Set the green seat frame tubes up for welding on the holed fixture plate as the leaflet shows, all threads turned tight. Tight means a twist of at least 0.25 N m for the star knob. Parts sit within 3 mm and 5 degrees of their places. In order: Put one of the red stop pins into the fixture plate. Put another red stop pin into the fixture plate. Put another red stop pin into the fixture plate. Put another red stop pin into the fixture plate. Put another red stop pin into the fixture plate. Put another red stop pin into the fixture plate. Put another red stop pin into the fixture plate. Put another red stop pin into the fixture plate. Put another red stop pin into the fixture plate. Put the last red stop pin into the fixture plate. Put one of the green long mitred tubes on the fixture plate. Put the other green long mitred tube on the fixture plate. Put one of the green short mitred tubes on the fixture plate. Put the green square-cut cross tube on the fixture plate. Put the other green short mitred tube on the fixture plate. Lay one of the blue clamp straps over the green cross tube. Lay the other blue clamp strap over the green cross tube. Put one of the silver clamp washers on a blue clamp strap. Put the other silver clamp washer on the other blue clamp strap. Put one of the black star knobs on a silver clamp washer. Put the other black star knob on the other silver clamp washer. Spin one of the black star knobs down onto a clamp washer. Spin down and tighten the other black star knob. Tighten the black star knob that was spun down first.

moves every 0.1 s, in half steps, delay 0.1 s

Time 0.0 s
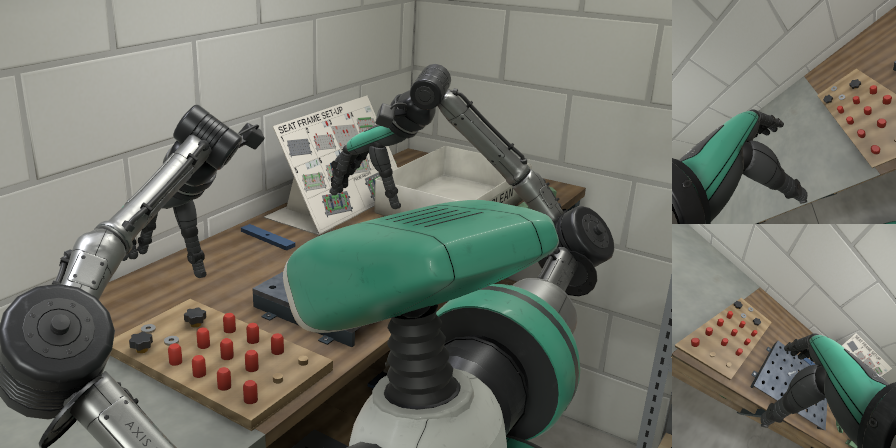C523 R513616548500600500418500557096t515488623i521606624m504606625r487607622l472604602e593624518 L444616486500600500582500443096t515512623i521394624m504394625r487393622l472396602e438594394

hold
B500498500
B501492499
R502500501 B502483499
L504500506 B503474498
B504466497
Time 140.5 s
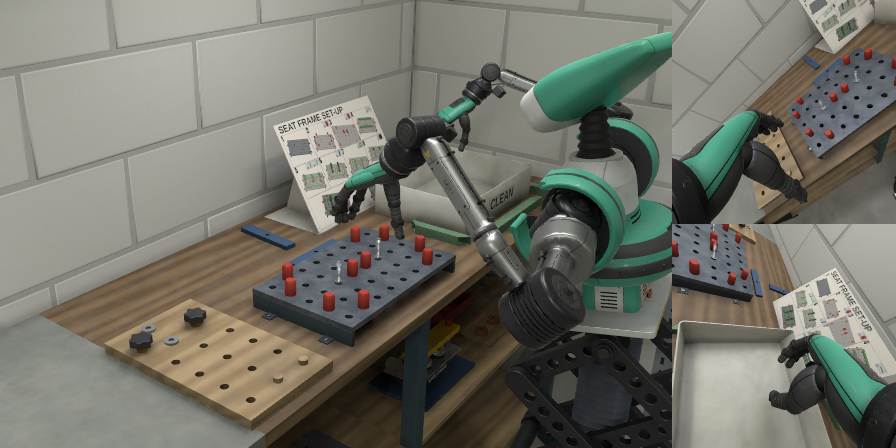C523 R578657742500600500403500476045t515517624i524577626m506577625r490540566l479539559e677632726 L518635561500600500573500431096t515512623i521394624m504394625r487393622l472396602e576637491

E581513
E606516
E613517
E601515
E571511
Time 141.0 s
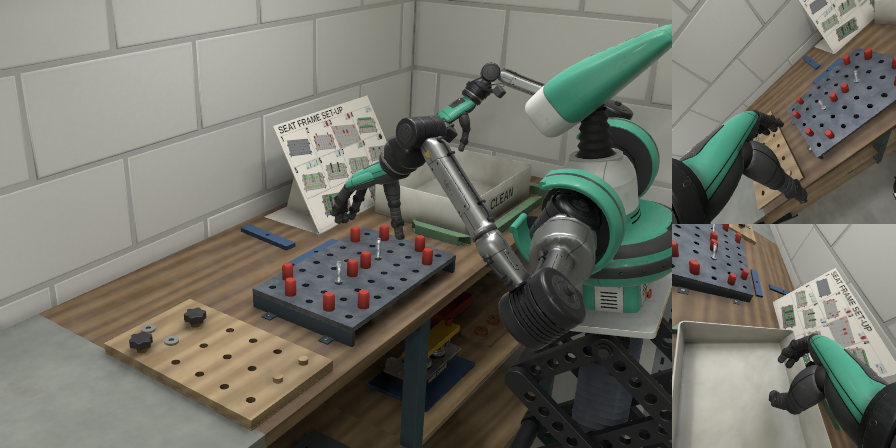C523 R578657742500600500403500476045t515517624i524577626m506577625r490540566l479539559e677632726 L518635561500600500573500431096t515512623i521394624m504394625r487393622l472396602e576637491

hold
hold
hold
hold
hold
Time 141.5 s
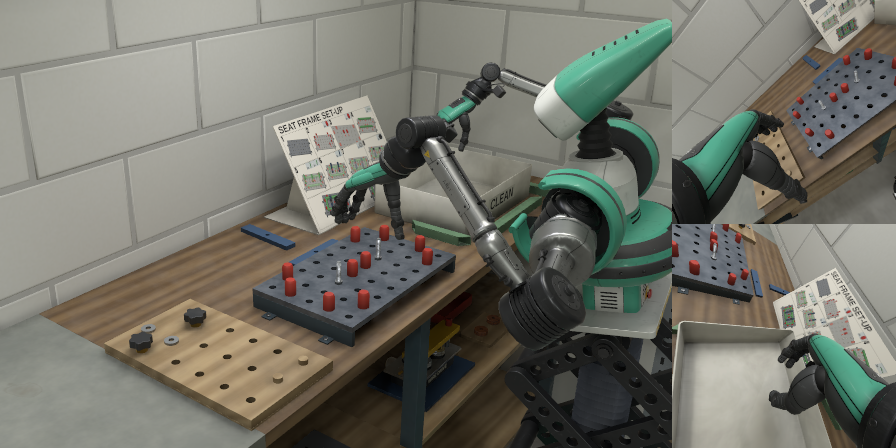C523 R578657742500600500403500476045t515517624i524577626m506577625r490540566l479539559e677632726 L518635561500600500573500431096t515512623i521394624m504394625r487393622l472396602e576637491

hold
Rt500501500i499498500
R505500494500494500500t500502500m500498500
R511500488502486499500t501508499i499495499m500496499l500500499
R517502480503478497500t500502500i500497500m500498500l500500501
R524504474503472497500t500504500i500497500m500499500l500500501
R527504471503466497500t501512498i500493499m500494499r500501498l500500499
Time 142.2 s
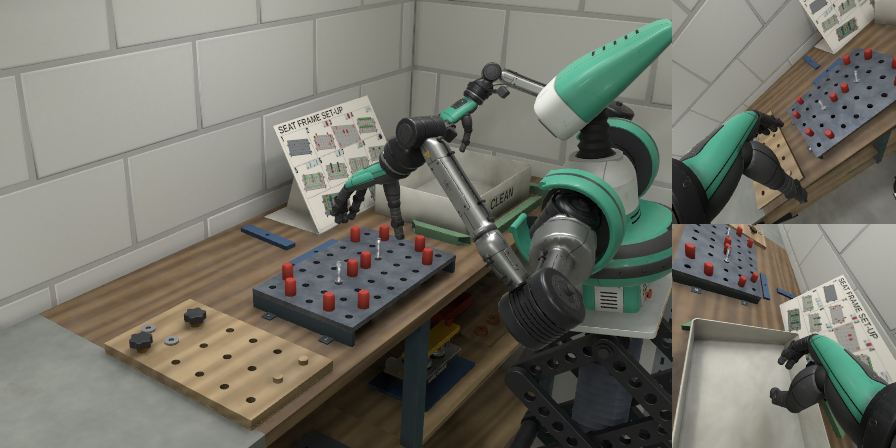C523 R580657739501600501406501467037t515522624i523573625m506574625r490540566l479539559e678632726 L518635561500600500573500431096t515512623i521394624m504394625r487393622l472396602e576637491

R528504469503464497500t500502500i500498500m500499500r500501500l500500499
R528504469503464495500t501509498i500495499m500495499r500500499l500500498
R530504468505464494500t499494501i500503500m501501501r500500501l500500501
R529504466505462494500i500503500
R528504469503462495500
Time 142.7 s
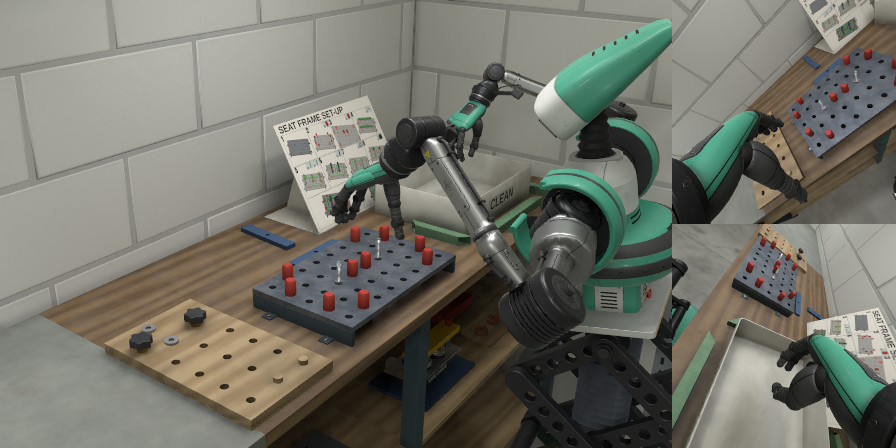C523 R588658731503600506422506438025t516528623i523568625m506570624r490540565l479539559e680633725 L518635561500600500573500431096t515512623i521394624m504394625r487393622l472396602e576637491

R529504470503464495500m500501500
R527506471503464497500
R527506473503464497500
R528506475505464494500
R527506477505464494500
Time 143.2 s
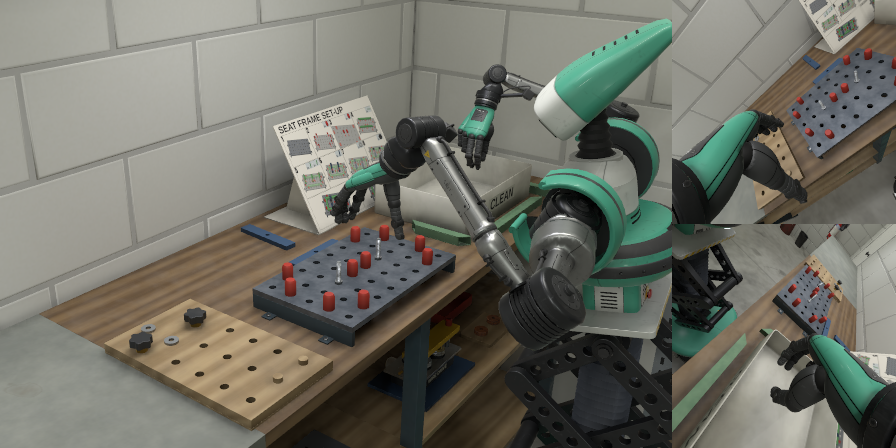C523 R595660723504599511448511415034t515522624i523572625m507572625r490541566l478539560e681633725 L518635561500600500573500431096t515512623i521394624m504394625r487393622l472396602e576637491

R527506479503464495500
R533508478503464497500
R539510476504464499500
R541512477506462498500
R542514481506464500500
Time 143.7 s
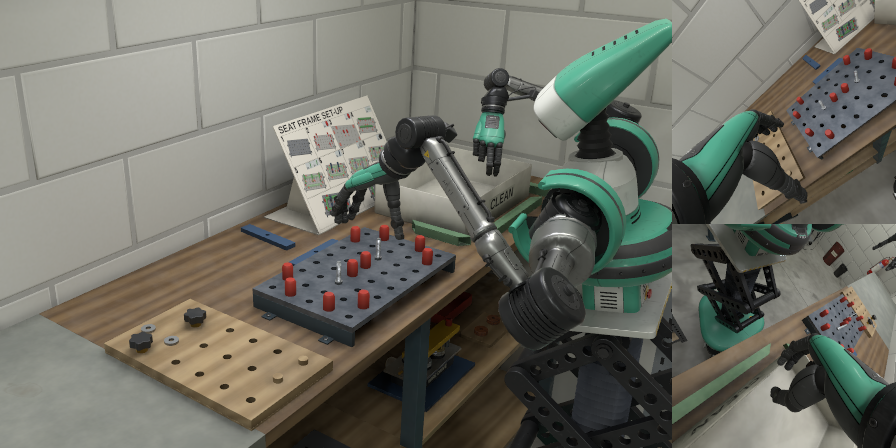C523 R604662717502599516480516403034t515522624i523572625m507572625r490541566l478539560e683633724 L518635561500600500573500431096t515512623i521394624m504394625r487393622l472396602e576637491

R542514485504464501500
R543514489504464499500
R539516492506464498500
R536516495506464498500
R531516499504464501500
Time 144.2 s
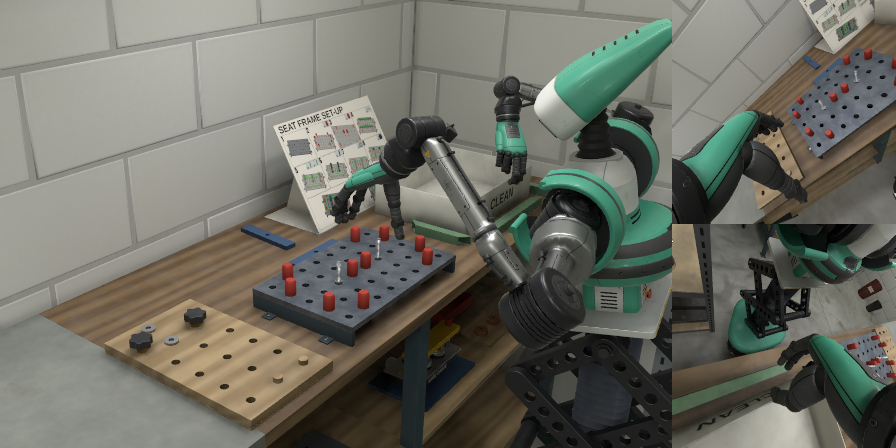C523 R615666713496598521514522403034t515522624i523572625m507572625r490541566l478539560e689633722 L518635561500600500573500431096t515512623i521394624m504394625r487393622l472396602e576637491

R528518502504464501500
R527524506504464499500
R526528511502464499500
R522532516500462500500e515506493
R516532520502462499500e510506497
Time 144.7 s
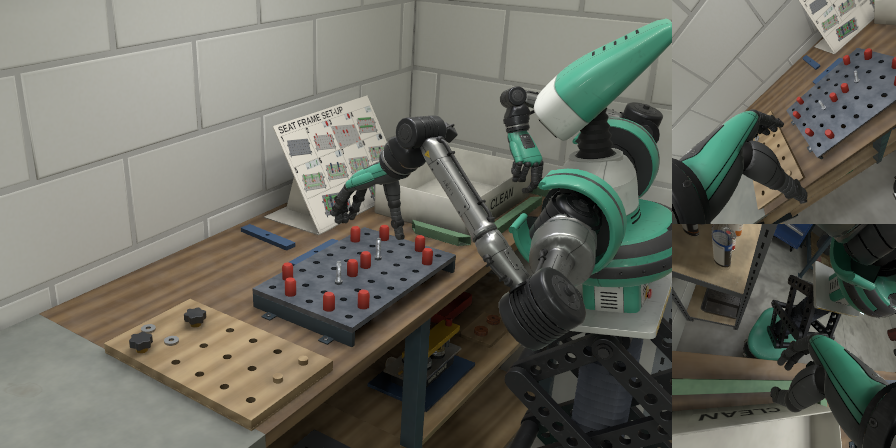C523 R623672714488597522546525415034t515522624i523572625m507572625r490541566l478539560e694633719 L518635561500600500573500431096t515512623i521394624m504394625r487393622l472396602e576637491

R510530520502464501500e504506499
R506528519501466502500
R503538522500470500500
R497546524502474499500
R493538519500482500500
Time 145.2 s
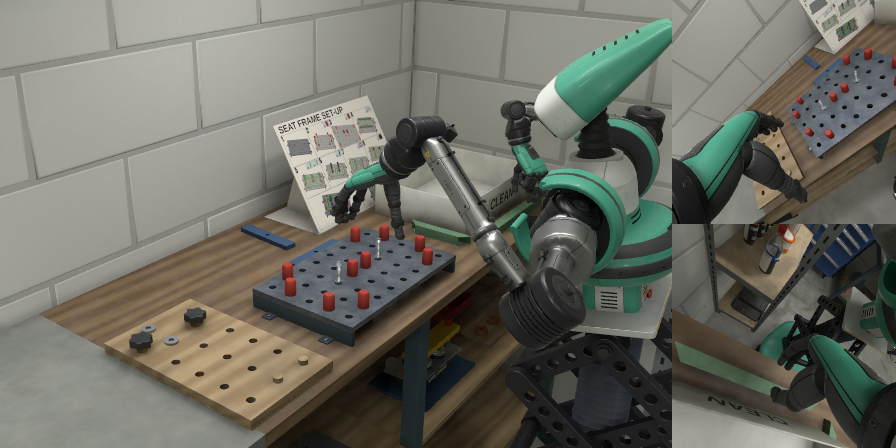C523 R625681719480596517571526435034t515522624i523572625m507572625r490541566l478539560e696634718 L518635561500600500573500431096t515512623i521394624m504394625r487393622l472396602e576637491

R493524511500490500500
R495512506
R499504502500498500500
R500500500500498500500
R500500500
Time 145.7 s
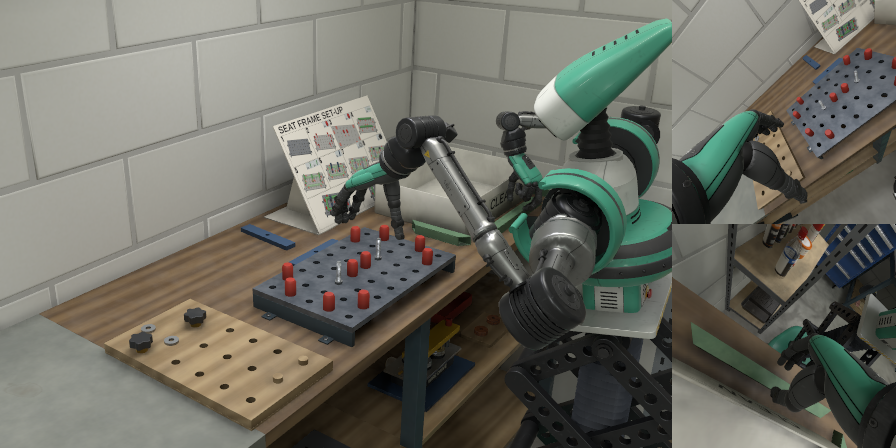C523 R624688722479596515577526442034t515522624i523572625m507572625r490541566l478539560e694634719 L518635561500600500573500431096t515512623i521394624m504394625r487393622l472396602e576637491

hold
R500500500
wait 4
R499500498
hold
hold
R500498500
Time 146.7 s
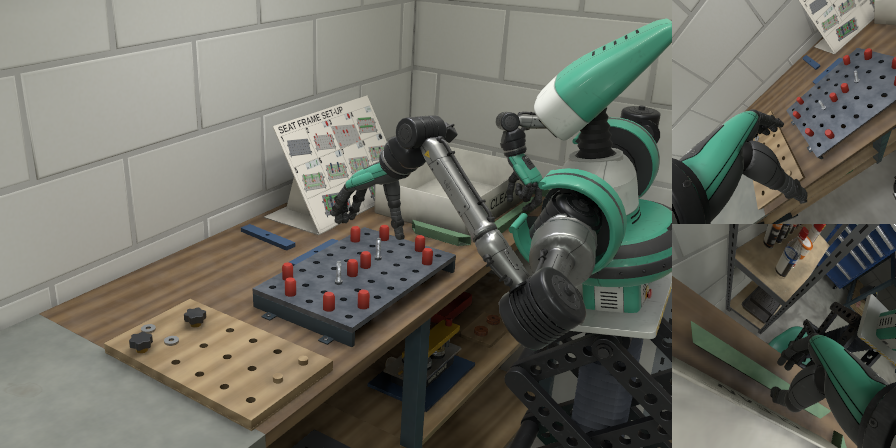C523 R624688722479596516577526443034t515522624i523572625m507572625r490541566l478539560e694634719 L518635561500600500573500431096t515512623i521394624m504394625r487393622l472396602e576637491

hold
R498500501
R495506504
R494512508
R494518508500502500500
R495526506
R497530503
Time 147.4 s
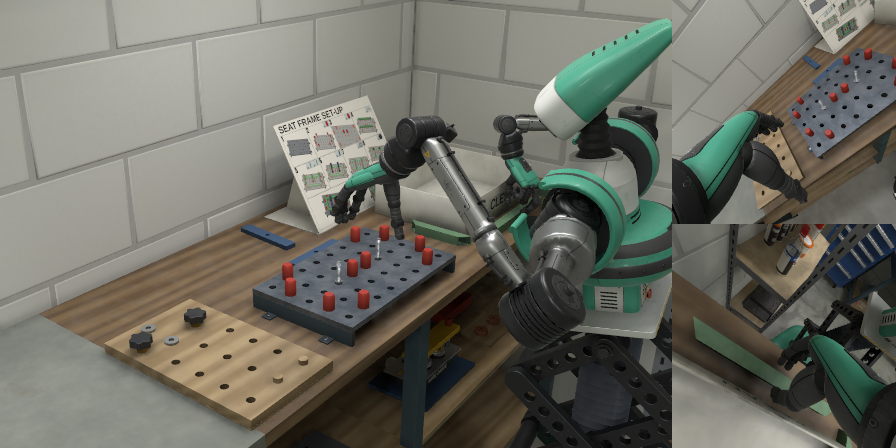C523 R622691723479596516577526442034t515522624i523572625m507572625r490541566l478539560e693635720 L518635561500600500573500431096t515512623i521394624m504394625r487393622l472396602e576637491

R499528502
R500522500
R500514500
R500506500
R500502500
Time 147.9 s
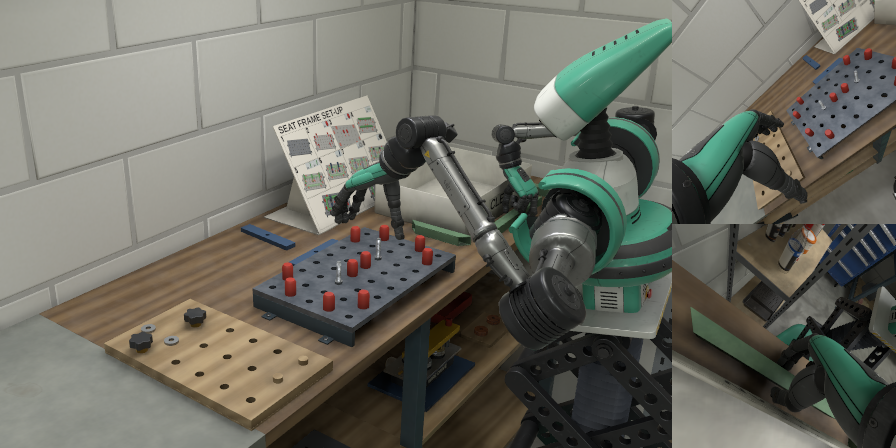C523 R622697724479596516577526442034t515522624i523572625m507572625r490541566l478539560e692635720 L518635561500600500573500431096t515512623i521394624m504394625r487393622l472396602e576637491

hold
hold
R502500499t500503500i500498500m500498500
R502500499499502498500t500508500i500493500m500492500
Rt500511500i500489500m500489500
Rt501506499i500498500m500497499l500500499
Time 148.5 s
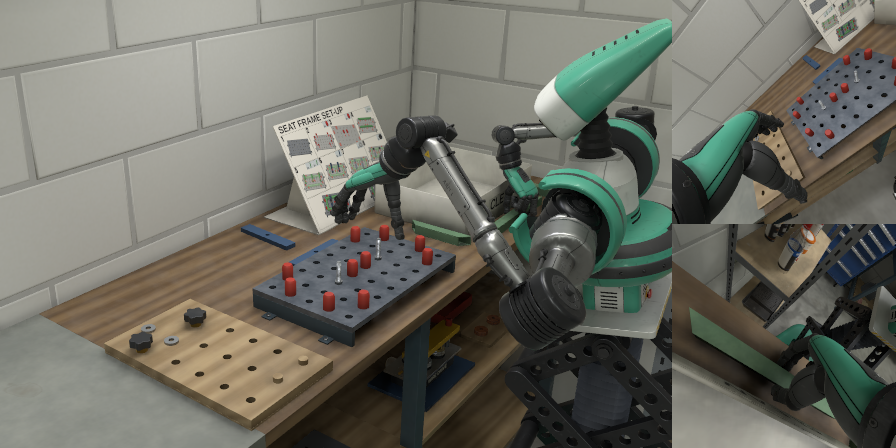C523 R622697724480597516577526441026t515526624i523568625m507567625r490541566l478539560e692635720 L518635561500600500573500431096t515512623i521394624m504394625r487393622l472396602e576637491

Rt502515495i499496498m499496497r500500497l501500498
R502498499t503526490i499492496m499492495l501500497
R503488497t503526490i499489496m499489495
R502472491t503525491i499486496m500486495r500500497l501500497
R494452479t502523492i498485496
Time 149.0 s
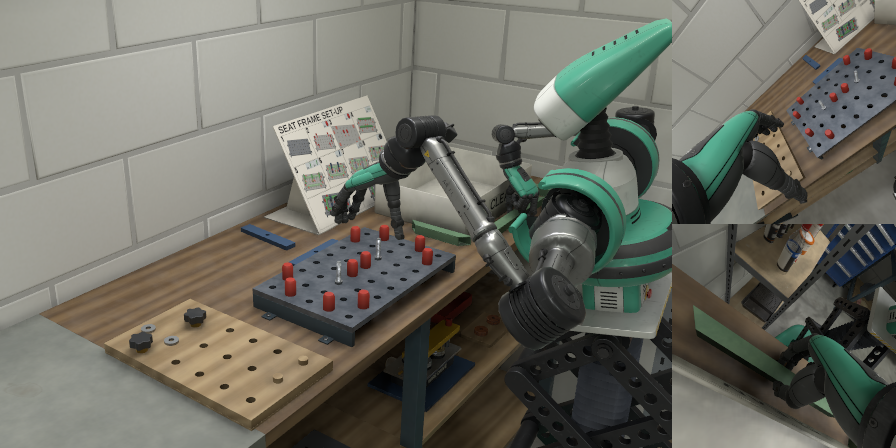C523 R623696723480597515577525441020t516532623i524567625m506567624r490540563l479539557e692635720 L518635561500600500573500431096t515512623i521394624m504394625r487393622l472396602e576637491

R487432462500498500500r500500497l501500498
R474428447r500500497l500500498
R461430439
R454434437t502524491r499501497l500500498
R454438437502500501500
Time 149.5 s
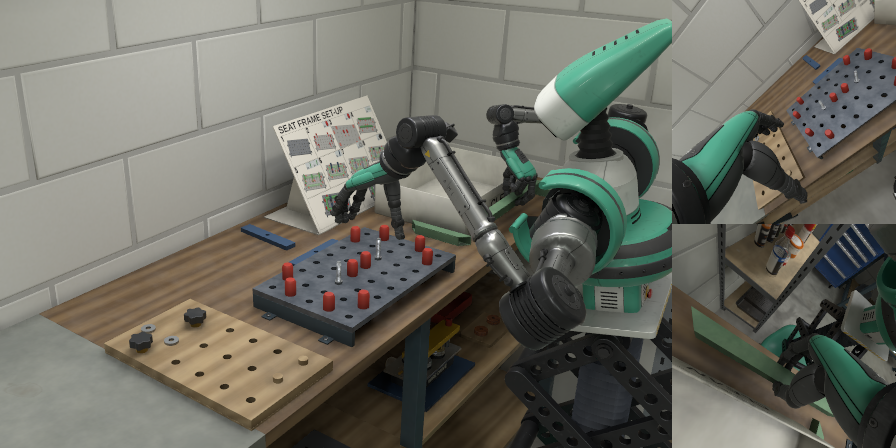C523 R615679711479597515577526442020t515531623i524566625m507566625r491540559l479539554e686634723 L518635561500600500573500431096t515512623i521394624m504394625r487393622l472396602e576637491

R454450445502510501500
R455464455500522500500r500501499l500501499
R454474464498530501500e447490510
R453482468498532501500e454490507
R454486472501534502500r500501499l500501499e457492504
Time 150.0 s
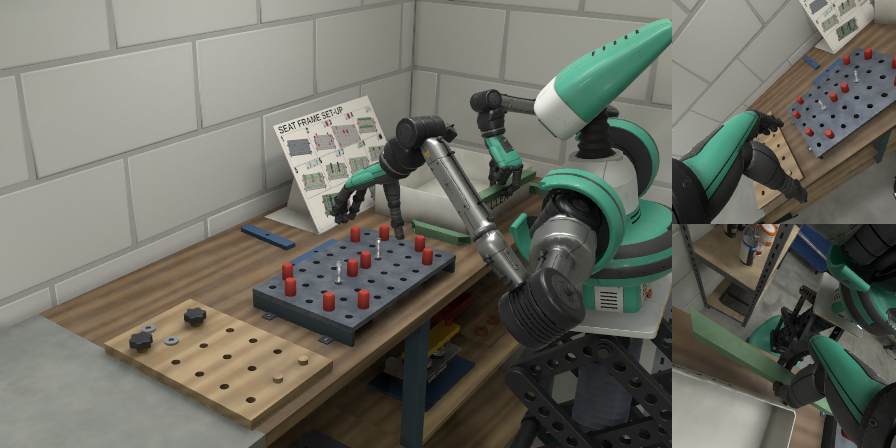C523 R603669698483597519566526430020t515531623i524566625m507566625r490542557l479540552e669633728 L518635561500600500573500431096t515512623i521394624m504394625r487393622l472396602e576637491

R455488474501536502500e461496503
R455490476501536502500e465494502
R458492479498532501500
R466490483498526501500
R478492488501518502500
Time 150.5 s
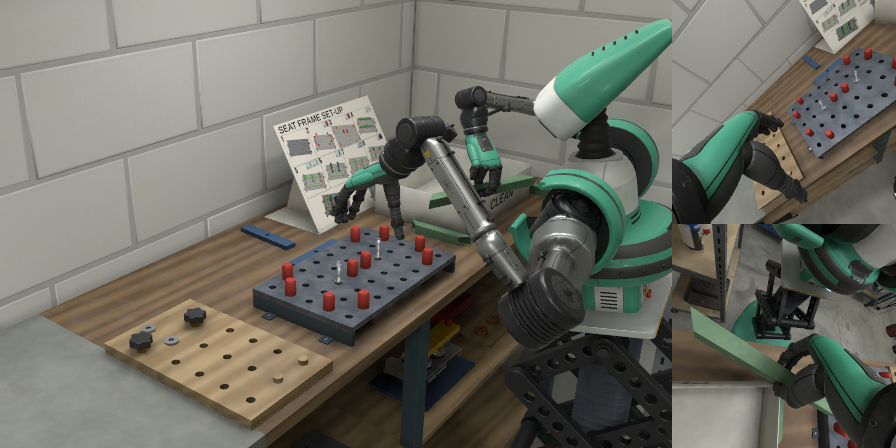C523 R591666692490597524541526412020t515531623i524566625m507566625r490542556l478541551e658631729 L518635561500600500573500431096t515512623i521394624m504394625r487393622l472396602e576638491

R489494493501510502500
hold
hold
hold
R490498495500508500500
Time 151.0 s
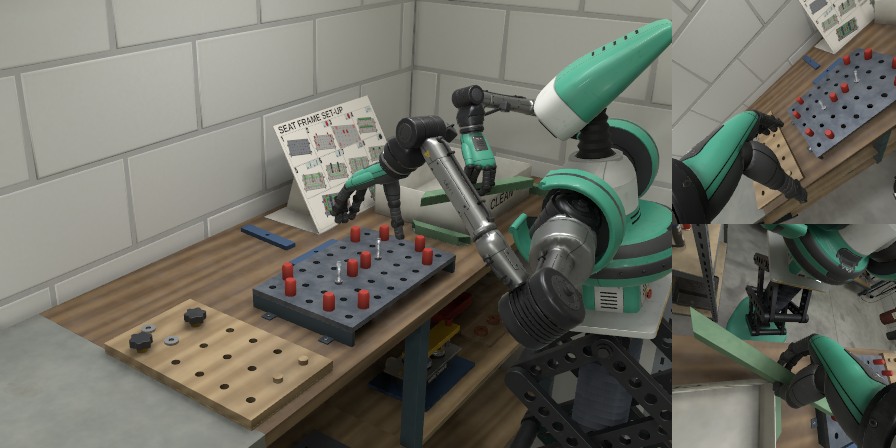C523 R588666691491597524535526410020t515531623i524566625m507566625r490542556l478541551e656631729 L518635561500600500573500431096t515512623i521394624m504394625r487393622l472396602e576638491

R478498488499518502500
R466496483497528503500
R458496479497534503500
R455496476496536501500
R455496476497536503500
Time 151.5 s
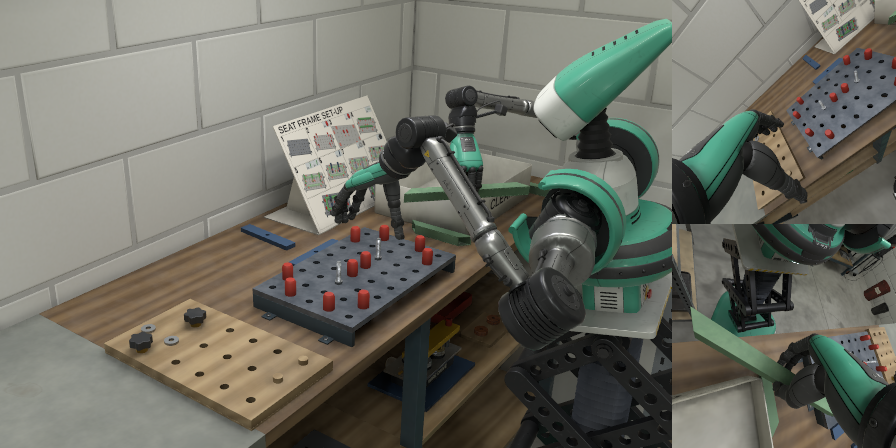C523 R580666687495597524513524404020t515531623i524566625m507566625r490542556l478541551e651631729 L518635561500600500573500431096t515512623i521394624m504394625r487393622l472396602e576638491

R456496478497536503500
R456496478495538504500e482492497
R456496478495538504500
R456496478497536503500
R456496478497536503500
